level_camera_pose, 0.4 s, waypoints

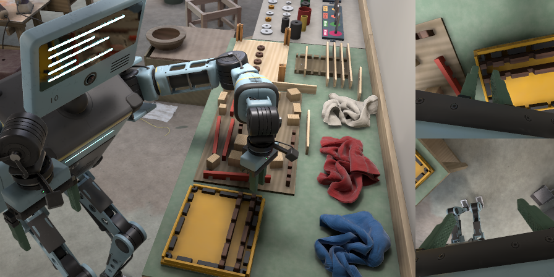R -308 658 566, 0 100 0, -60 0 -80, 110. L 129 837 857, 0 100 -1, -63 -1 -78, 23. Base. Camera 930, 0 62 78, 100 1 0
R423665391500600500440500420110 L532709464500600499437499422023 B500500500

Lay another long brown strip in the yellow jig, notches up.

R423664391 L542709479500600499494499400023
